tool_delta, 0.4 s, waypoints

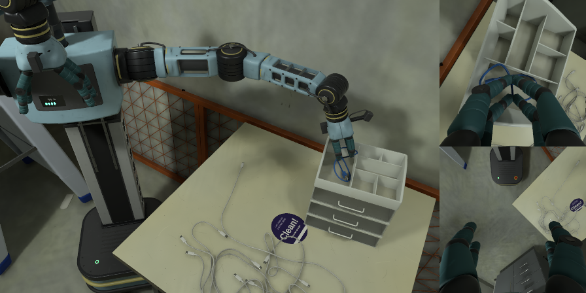R -336 393 584, 0 100 0, 98 0 18, 112, tips 19 -66 131, 19 66 131, -19 66 131, -19 -66 131. L 370 688 732, 34 93 -12, -10 -9 -99, 0, tips 19 4 132, 19 -6 133, -19 -6 132, -19 6 133. Camera 1698, 0 67 74, 100 0 0

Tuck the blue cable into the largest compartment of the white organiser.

R500500500500500500500 L491500521500500535500t500486493i500522488m500520489r500480489
